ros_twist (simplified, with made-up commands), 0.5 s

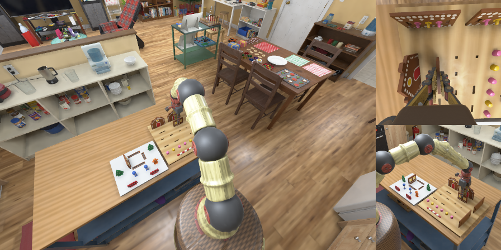R 717 -242 937, 0 1 -100, -100 6 0, 7. Base. Camera 43 144 1846, 50 -36 -78, -58 -81 0

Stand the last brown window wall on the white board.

twist: {linear: {x: -0.023, y: 0.080, z: 0.080}, angular: {x: 0.00, y: 0.00, z: 0.26}}
gripper: {position: 0.000}
cmd_vel: {linear: {x: 0.000, y: 0.000}, angular: {z: 0.000}}
